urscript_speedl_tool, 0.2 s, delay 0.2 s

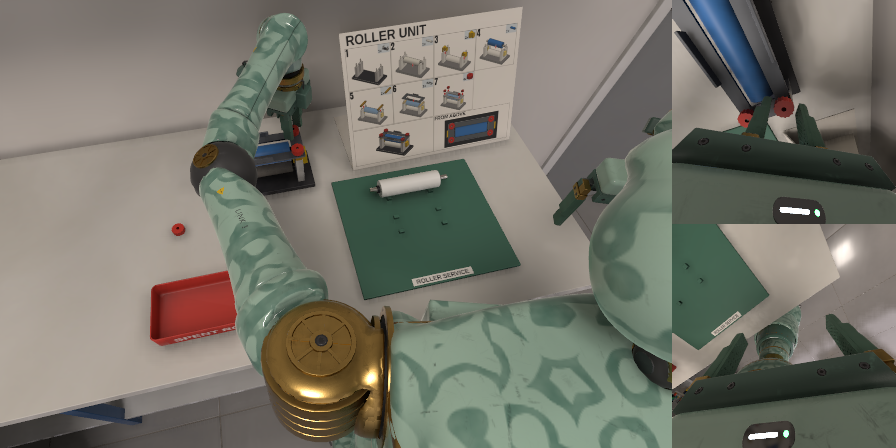R 426 517 325, 0 100 0, 99 0 -16, 110. L -93 605 624, 0 100 -1, 37 1 93, 35. Base. Camera 1584, 0 85 53, 100 0 0

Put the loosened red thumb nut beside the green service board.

speedl(in_tool([0.000, 0.000, 0.000, 0.00, 0.00, 0.00]), a=5) # right
rq_move(0) # right
speedl(in_tool([-0.002, 0.003, 0.002, 0.01, 0.01, 2.15]), a=5) # left
rq_move(174) # left
set_base([0.000, 0.000, 0.00])
